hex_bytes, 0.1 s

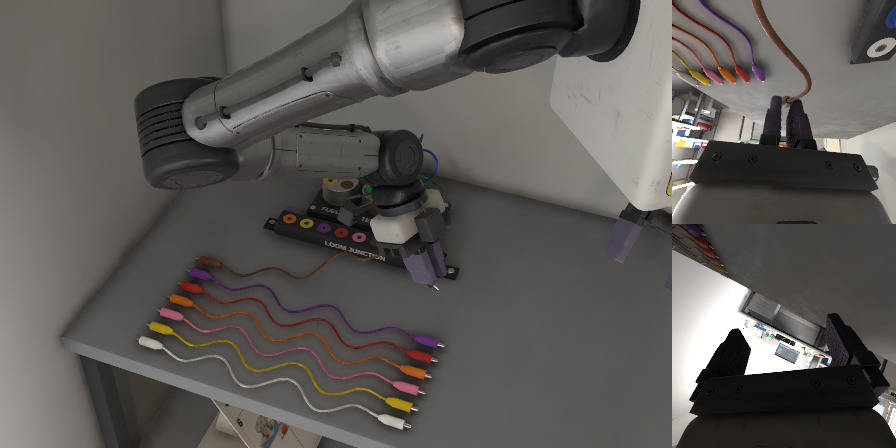R 398 844 863, -48 71 -52, 85 52 -7, 94. L 122 900 914, 34 89 -31, 68 -1 73, 11. Base. Camera 1827, 0 66 75, 100 0 0

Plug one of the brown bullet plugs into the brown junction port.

80080080080080080000085481479E84E8D58E1FFF800800800
